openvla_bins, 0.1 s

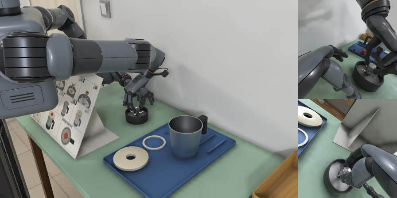R -51 33 1162, 4 89 45, -88 24 -40, 18, tips 17 29 123, 25 63 124, 6 64 125, -14 43 56. L -49 16 1248, 4 87 -48, -99 10 9, 96, tips 17 13 122, 29 -106 123, 6 -107 124, -13 -40 67. Base. Camera 618, -4 -89 -45

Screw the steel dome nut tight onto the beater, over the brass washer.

128 128 128 128 128 128 9 128 128 128 128 128 128 128 128 128 128 128 128 127 135 122 128 128 128 255 128 128 128 128 128 128 128 128 128 128 128 128 128 128 128
